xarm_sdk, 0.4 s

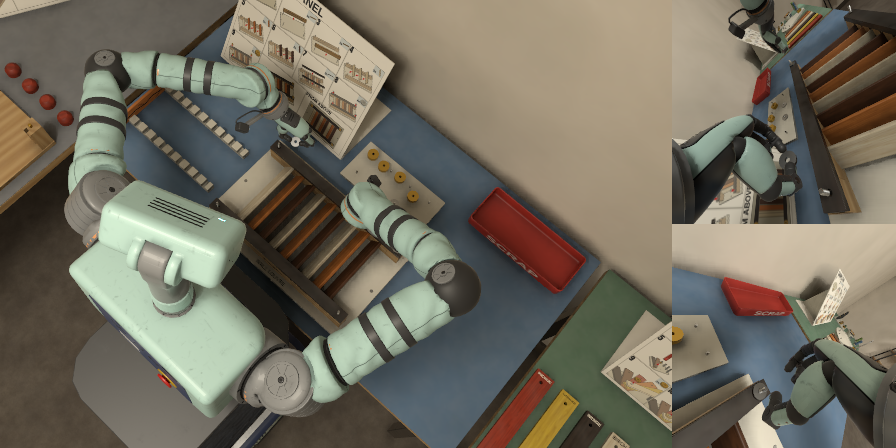R 458 -183 941, 0 0 -100, 38 -92 0, 20, tips 14 17 91, 14 61 91, 5 36 62. L 480 149 935, 1 -1 -100, -38 92 -1, 9, tips 14 -23 91, 15 -52 92, 6 -37 53. Base. Camera 6 -306 2305, 27 18 -95, 67 -74 5
right.set_servo_cartesian([458.2, -182.6, 940.9, -179.9, -0.1, 22.4])
right.set_gripper_position(206)
right.move_thumb(13.6, 16.8, 90.6)
right.move_index(13.8, 61.4, 91.3)
right.move_middle(5.0, 36.4, 62.2)
left.set_servo_cartesian([479.5, 148.5, 934.7, -179.5, 0.2, -157.4])
left.set_gripper_position(94)
left.move_thumb(14.1, -23.4, 91.3)
left.move_index(14.7, -52.4, 91.8)
left.move_middle(5.7, -37.4, 52.9)
base.move(0.0, 0.0, 0.0)

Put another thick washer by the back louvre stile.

right.set_servo_cartesian([457.9, -182.1, 941.1, -179.9, -0.1, 22.4])
right.set_gripper_position(208)
right.move_thumb(13.3, 16.4, 90.7)
right.move_index(14.4, 61.3, 91.3)
right.move_middle(5.0, 36.4, 62.3)
left.set_servo_cartesian([458.4, 183.8, 919.1, -179.8, -0.2, -157.5])
left.set_gripper_position(0)
left.move_thumb(15.1, -32.4, 86.4)
left.move_index(16.7, -45.2, 88.6)
left.move_middle(5.7, -37.5, 52.8)
